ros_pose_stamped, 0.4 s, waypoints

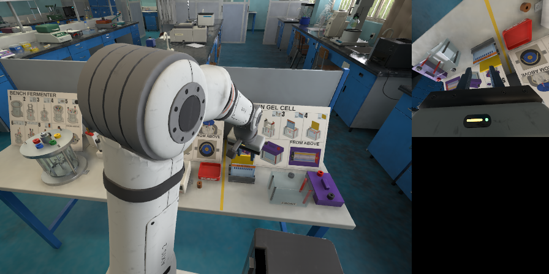R -117 -475 980, -12 -33 -94, 93 -36 1, 40. Base. Head -80 37. Camera -62 64 1458, 14 -78 -60, -98 -17 0
pose: {position: {x: -0.1173, y: -0.4747, z: 0.9797}, orientation: {x: 0.811, y: 0.557, z: -0.145, w: 0.106}}
gripper: {position: 0.0403}
base: {forward: 0.0000, left: 0.0000, turn_left: 0.000}
head: {pan: -1.397, tilt: 0.649}

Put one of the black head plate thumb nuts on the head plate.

pose: {position: {x: -0.1170, y: -0.4746, z: 0.9798}, orientation: {x: 0.811, y: 0.557, z: -0.145, w: 0.106}}
base: {forward: -0.0752, left: 0.0000, turn_left: -0.005}
head: {pan: -1.396, tilt: 0.649}
